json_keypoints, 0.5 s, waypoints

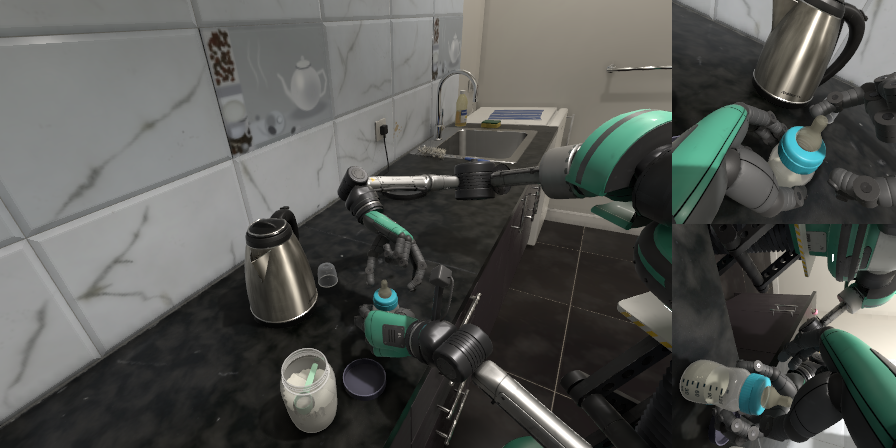R 474 -239 977, 34 64 -69, -87 49 2, 64, tips 15 8 125, 24 87 125, 6 86 126, -10 40 66, -21 39 59. L 492 -225 913, -22 -82 -53, -97 26 1, 45, tips 16 -15 124, 24 -76 125, 6 -74 126, -10 -43 56, -22 -42 51. Camera 615 261 1390, -9 -88 -47, -98 15 -11
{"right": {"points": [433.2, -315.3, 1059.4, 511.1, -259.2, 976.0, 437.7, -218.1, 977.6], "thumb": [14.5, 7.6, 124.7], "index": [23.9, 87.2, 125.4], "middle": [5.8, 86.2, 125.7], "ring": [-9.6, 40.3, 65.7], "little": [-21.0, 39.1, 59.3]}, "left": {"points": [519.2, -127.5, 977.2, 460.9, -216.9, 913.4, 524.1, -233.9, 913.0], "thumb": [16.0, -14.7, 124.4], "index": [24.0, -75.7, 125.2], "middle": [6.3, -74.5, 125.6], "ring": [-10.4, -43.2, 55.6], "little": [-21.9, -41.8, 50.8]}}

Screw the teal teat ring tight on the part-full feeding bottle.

{"right": {"points": [477.5, -282.5, 1090.1, 521.9, -234.5, 981.1, 438.3, -229.0, 981.6], "thumb": [14.6, 8.1, 124.7], "index": [23.8, 87.2, 125.4], "middle": [5.8, 85.8, 125.7], "ring": [-9.7, 40.3, 65.8], "little": [-21.6, 39.3, 59.1]}, "left": {"points": [519.2, -127.0, 977.4, 468.0, -218.3, 913.6, 516.7, -231.5, 913.3], "thumb": [17.6, -31.9, 121.5], "index": [22.6, -67.2, 124.4], "middle": [6.0, -66.1, 123.5], "ring": [-10.2, -42.7, 55.6], "little": [-21.3, -41.3, 51.6]}}
